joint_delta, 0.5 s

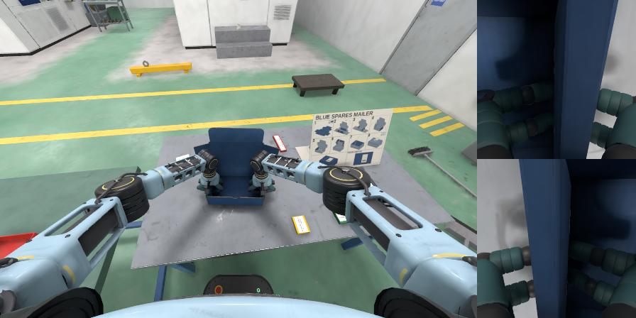R joints 64 9 -101 48 75 -70 -43, 509 -119 6, -5 -14 -99, 2 99 -15, 6, tips 19 -5 105, 19 17 106, -19 18 110, -19 -5 104. L joints 57 14 -85 49 66 -70 -52, 518 133 2, -4 4 -100, 2 100 4, 4, tips 19 13 107, 19 -7 108, -19 -7 108, -19 12 108. Torso joints 810. Base. Head 0 50. Camera 123 0 706, 65 0 -76, 0 -100 0

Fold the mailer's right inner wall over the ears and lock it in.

R488483503460509503475498t500501500i500499500m500499500r500502499 L497477501453511498473496t500494495i500511490m500511490r500489492 T498 B500500500
